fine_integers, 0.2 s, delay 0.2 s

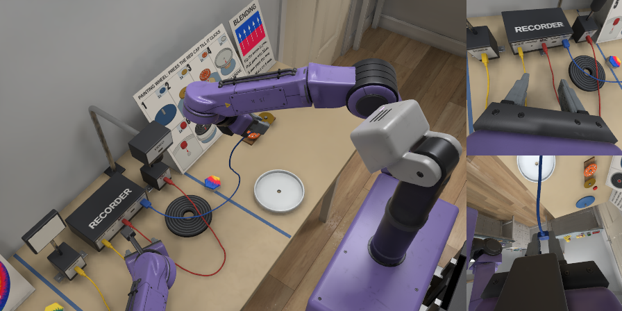R 433 -179 348, -31 -61 -73, 91 -41 -4, 20. L 570 164 113, 61 -34 -71, -48 -88 1, 59. Base. Camera 61 468 1172, 36 -51 -78, -84 -55 -2
43325,-17868,34773,21857,14446,-8991,1987,56982,16440,11289,26580,-6697,10845,5917,0,0,0

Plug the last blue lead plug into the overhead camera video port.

46982,-12343,34489,17943,20227,-5736,0,56984,16370,11303,26579,-6705,10844,5917,3,1,-1
